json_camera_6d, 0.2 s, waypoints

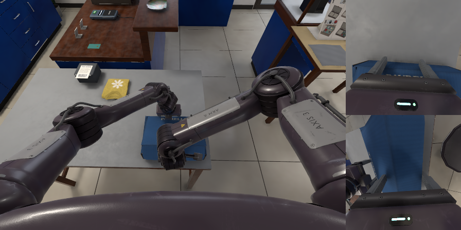R 2 147 701, 1 8 100, -1 100 -8, 96. L -19 1 860, 1 26 97, 100 2 -1, 89. Base. Head 0 57. Camera 791, 0 -54 -84
{"right": {"position": [0.002, 0.147, 0.701], "rotation": [1.000, 0.012, -0.007, -0.012, 0.997, -0.081], "gripper": 0.096}, "left": {"position": [-0.019, 0.001, 0.860], "rotation": [0.018, -0.966, 0.258, 1.000, 0.015, -0.011], "gripper": 0.089}, "base": [0.000, 0.000, 0.000], "head": [-0.001, 1.000]}

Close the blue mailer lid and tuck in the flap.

{"right": {"position": [0.002, 0.143, 0.702], "rotation": [1.000, 0.014, -0.006, -0.014, 0.997, -0.078], "gripper": 0.095}, "left": {"position": [-0.018, 0.004, 0.860], "rotation": [0.020, -0.965, 0.260, 1.000, 0.017, -0.013], "gripper": 0.090}, "base": [0.000, 0.000, 0.000], "head": [-0.006, 0.999]}
